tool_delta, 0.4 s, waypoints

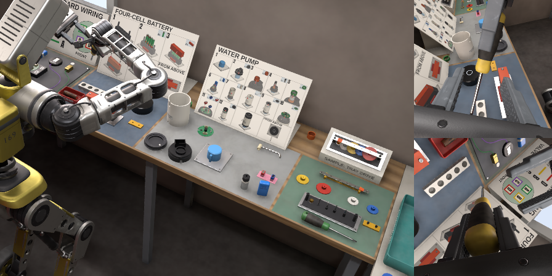R -310 1099 1684, -24 76 61, -65 -59 48, 29. L -371 1100 1734, 79 42 -44, -59 37 -71, 50. Base. Camera 1381, 7 67 74, 99 -11 0

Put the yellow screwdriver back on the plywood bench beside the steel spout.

R500500500500500500471 L500501522500500500500 B500500500
